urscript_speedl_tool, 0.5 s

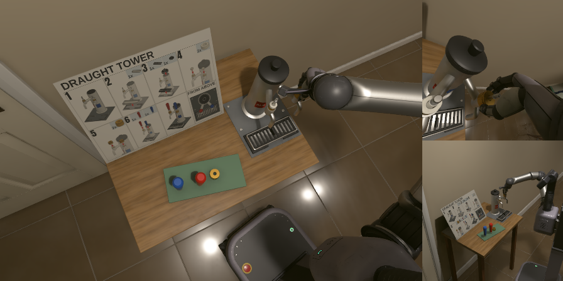R 289 642 355, 0 100 0, 31 0 95, 27, tips 12 19 104, 21 59 105, 5 59 106, -8 34 48. Base. Camera 1668, 6 95 31, 100 -7 0

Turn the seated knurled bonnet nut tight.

speedl(in_tool([-0.002, 0.000, 0.001, 0.02, 0.00, -1.89]), a=5)
rq_move(128)
set_thumb([0.001, -0.015, 0.000])
set_index([-0.001, 0.013, 0.000])
set_middle([0.000, 0.013, 0.000])
set_ring([0.000, 0.000, 0.009])
set_base([0.000, 0.000, 0.000])
